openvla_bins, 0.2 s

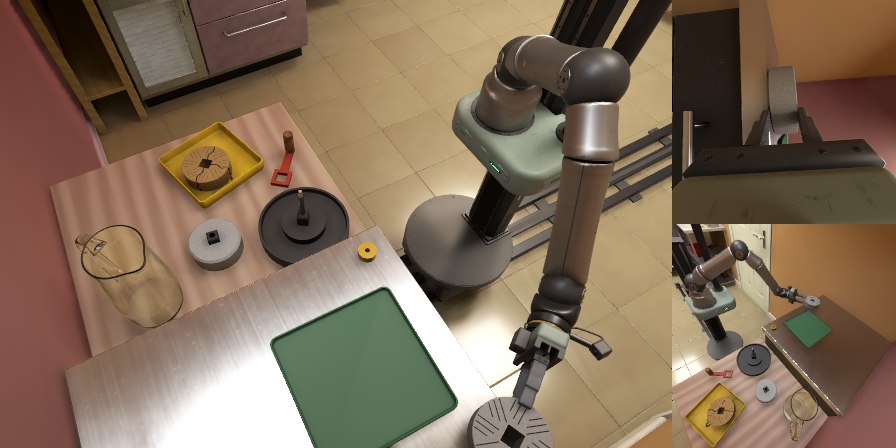R 297 285 742, -50 74 -44, -1 -52 -86, 39. Base. Camera 944, 0 -54 -84

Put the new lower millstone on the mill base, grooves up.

113 107 129 128 134 139 67 128 128 128
